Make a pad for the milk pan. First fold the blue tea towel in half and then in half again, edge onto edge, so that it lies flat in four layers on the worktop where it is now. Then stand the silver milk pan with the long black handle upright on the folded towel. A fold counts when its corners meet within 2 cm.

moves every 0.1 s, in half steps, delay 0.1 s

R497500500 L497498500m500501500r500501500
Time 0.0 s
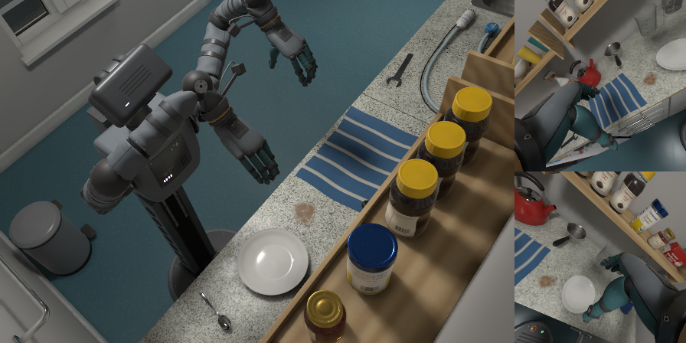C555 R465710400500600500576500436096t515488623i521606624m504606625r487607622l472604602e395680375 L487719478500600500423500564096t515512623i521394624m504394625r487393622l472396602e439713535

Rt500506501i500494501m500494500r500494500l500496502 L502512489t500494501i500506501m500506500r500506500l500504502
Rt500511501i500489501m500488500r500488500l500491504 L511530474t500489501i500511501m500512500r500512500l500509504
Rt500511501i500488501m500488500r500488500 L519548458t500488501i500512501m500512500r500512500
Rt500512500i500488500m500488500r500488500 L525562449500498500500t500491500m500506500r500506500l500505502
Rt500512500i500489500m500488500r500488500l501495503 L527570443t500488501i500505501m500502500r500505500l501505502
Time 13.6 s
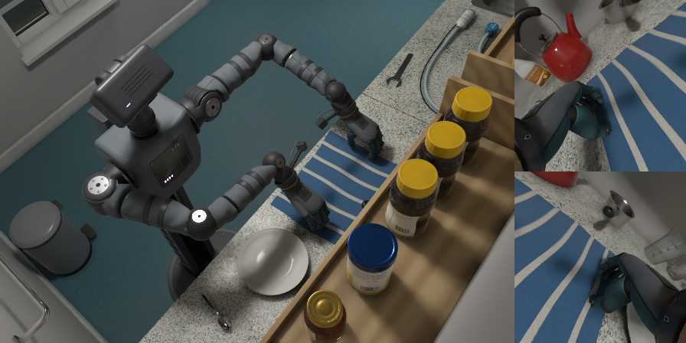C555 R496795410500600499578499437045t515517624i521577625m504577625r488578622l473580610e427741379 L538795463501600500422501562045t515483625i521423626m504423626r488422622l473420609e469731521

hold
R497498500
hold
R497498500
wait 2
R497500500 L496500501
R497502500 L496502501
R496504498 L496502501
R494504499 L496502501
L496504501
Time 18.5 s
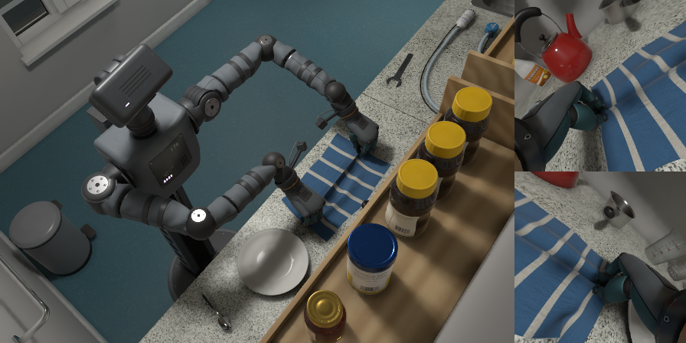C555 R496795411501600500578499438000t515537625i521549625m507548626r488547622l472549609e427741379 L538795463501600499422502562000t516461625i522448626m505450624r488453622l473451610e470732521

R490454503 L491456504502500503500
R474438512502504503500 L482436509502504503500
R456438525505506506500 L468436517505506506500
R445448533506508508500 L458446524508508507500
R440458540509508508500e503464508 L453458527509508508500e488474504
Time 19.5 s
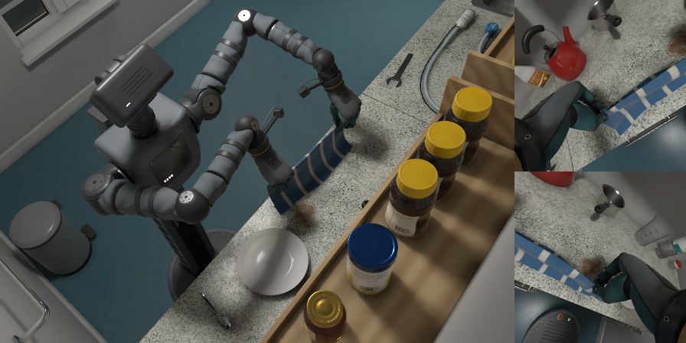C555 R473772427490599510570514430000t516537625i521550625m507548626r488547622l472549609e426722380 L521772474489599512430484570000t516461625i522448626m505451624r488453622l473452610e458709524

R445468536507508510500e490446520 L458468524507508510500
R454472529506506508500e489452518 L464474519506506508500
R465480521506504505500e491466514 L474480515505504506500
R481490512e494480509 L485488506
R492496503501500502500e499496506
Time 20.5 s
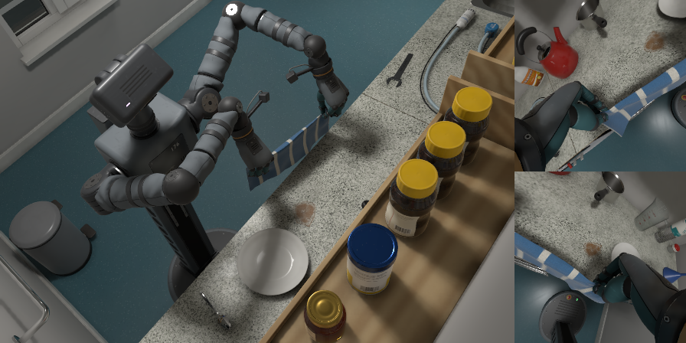C555 R461765435484597518564524427000t516538624i521550626m505548626r488547622l472549609e423707384 L512765480483597518436475573000t516461625i522448626m505451624r488453622l473452610e451704526

R496502498 L497498500502502499500
hold
L497500500500500500500
hold
hold
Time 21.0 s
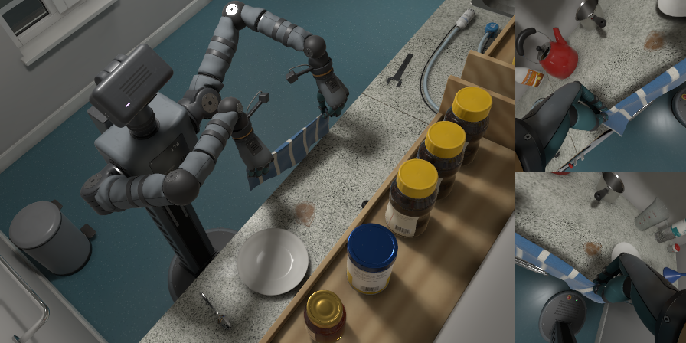C555 R461765435484597518564524427000t516538624i521550626m505548626r488547622l472549609e423707384 L512765480483597519436475573000t517461625i522448626m505451624r488453622l473452610e451704526

hold
hold
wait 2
R509512486 L509512486499500498500
R523524471 L523524471
R533526458 L535526459
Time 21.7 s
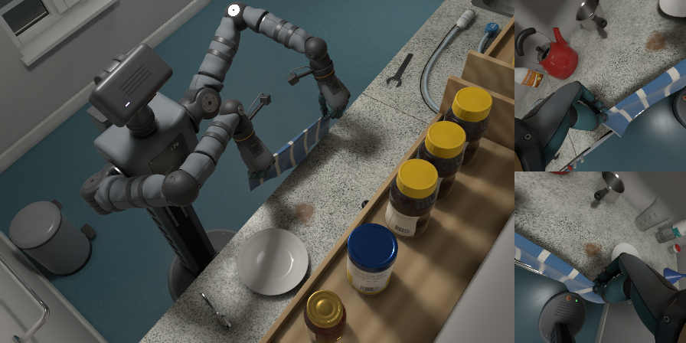C555 R463767433484597518564524427000t516538624i521550626m505548626r488547622l472549609e423708383 L513767478484597518436476573000t517461625i522448626m505451624r488453622l473452610e453705526

R539522451 L540522453
R535524454499500498500 L538524454
R533526458e504530482 L533528458
R530530463498500497500e508544484 L529530466
R527534465e506538488 L527532470
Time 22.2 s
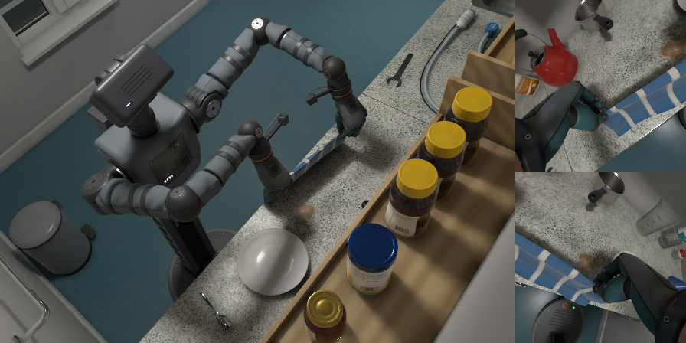C555 R474774421485597517564523427000t516538624i521550626m505548626r488547622l472549609e424714377 L524775465483597518436475573000t517461625i522448626m505451624r488453622l473452610e467715519

R527536465498500497500e506542491 L526534468
R530538463e507558490 L530538463500500497500
R530540460498500497500e507560492 L532540459
R531542457e501542494 L532542459
R529540461498500497500e502540499 L528540464e534508442
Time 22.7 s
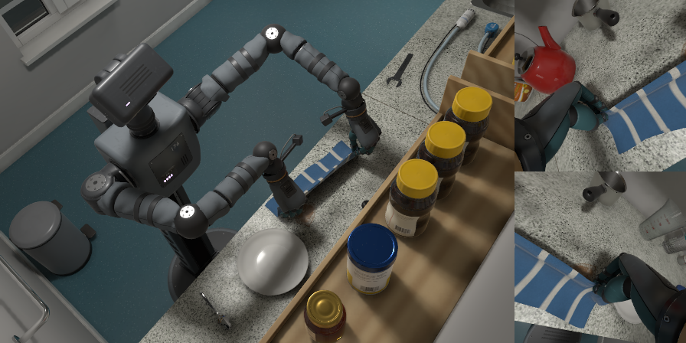C555 R483785411486598516565521427000t516538624i521550626m505548626r488547622l472549609e425727374 L534785455484597519436475573000t517461625i522448626m505451624r488453622l473452610e477712507

R523530471e503536500 L523530471
R515522479t504535482i497479490m500490494r500501500l500501501e504524505 L516520478t503465481i496522489m499507496r500499500l499499500e514504472
R504510489499500498500t502521491i499491496m499500497r499507500l498507501 L506510491t501480490i498510495m499499499r499492500l498493500e511510482
Rt500499498i499508500m499515501r500513501l499514501 Lt499501498i499492500m499487501r500487501l498485501e504504489
R496498501t499488500i499514500m500519500r500515500l500516500 L496498501t499513500i499491498m500482502r499478502l500484500
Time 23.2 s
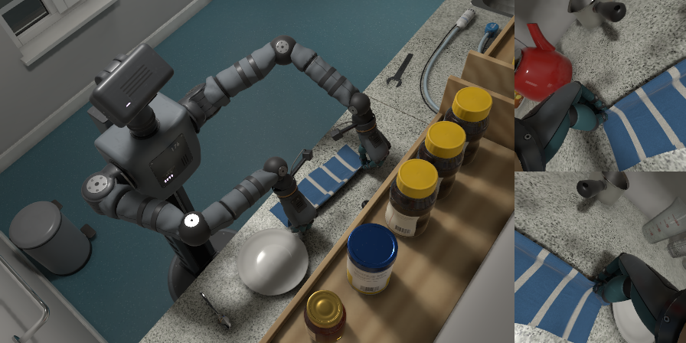C555 R488792404487598514565519426000t516540624i522552626m503549625r487551622l471553610e425735373 L539792449484597518436476573000t516460624i522446626m504450623r487449622l472448610e483714496

Rt499484501i499517500m501517500r501510499l502513500 Lt499516501i498485499m500484502r500486500l501486500
Ri500512499r500508499l501508499 Li499489500l501493499
Rt500495500i500504499m501503500r500506500l501504499 Lt500505501i500494501l501495499
Rt500499500
Li500501500
